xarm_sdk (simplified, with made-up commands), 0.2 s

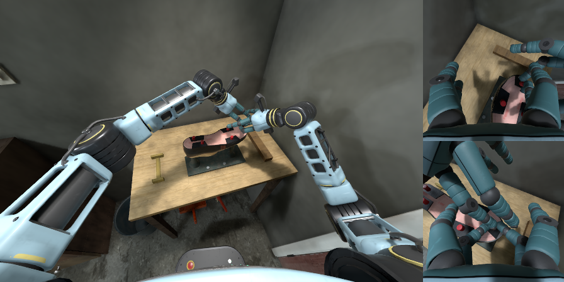R 562 -169 211, 61 50 -62, 64 -77 1, 112, tips 19 -66 131, 19 66 131, -19 12 131, -19 -12 130. L 613 -142 226, 38 -51 -77, -80 -60 0, 112, tips 19 67 131, 19 -66 131, -19 -66 131, -19 66 131. Base. Head -5 49. Camera 132 -8 598, 66 -5 -75, -8 -100 0
right.set_servo_cartesian([561.5, -168.8, 211.3, 179.3, -51.9, 40.4])
right.set_gripper_position(850)
right.move_thumb(18.5, -66.1, 131.0)
right.move_index(18.6, 66.0, 131.1)
right.move_middle(-18.6, 12.3, 130.6)
right.move_ring(-18.6, -12.3, 130.2)
left.set_servo_cartesian([613.3, -141.6, 226.0, 179.9, -39.8, -52.9])
left.set_gripper_position(850)
left.move_thumb(18.5, 66.6, 130.9)
left.move_index(18.6, -66.0, 131.3)
left.move_middle(-18.6, -65.8, 131.1)
left.move_ring(-18.6, 65.7, 131.2)
base.move(0.0, 0.0, 0.0)
head.move(-4.7, 48.6)

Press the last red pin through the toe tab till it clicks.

right.set_servo_cartesian([561.9, -168.8, 210.6, 179.4, -51.8, 40.4])
right.set_gripper_position(848)
right.move_thumb(18.6, -66.1, 131.8)
right.move_index(18.6, 65.7, 131.0)
right.move_middle(-18.6, 6.9, 128.7)
right.move_ring(-18.6, -6.8, 128.1)
left.set_servo_cartesian([614.6, -143.8, 221.0, 179.9, -39.8, -52.9])
left.move_thumb(18.6, 65.9, 131.1)
left.move_middle(-18.6, -66.4, 131.0)
left.move_ring(-18.6, 66.1, 131.1)
base.move(0.1, 0.1, 0.0)
